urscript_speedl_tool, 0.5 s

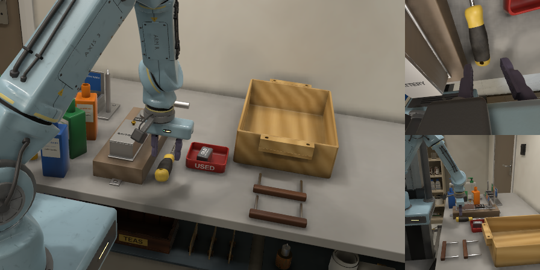R -56 563 918, -1 100 0, 98 1 -17, 43. Camera 632, 4 49 87, 100 -9 0

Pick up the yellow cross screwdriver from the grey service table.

speedl(in_tool([0.005, 0.000, 0.090, 0.00, 0.00, -0.02]), a=5)
rq_move(104)
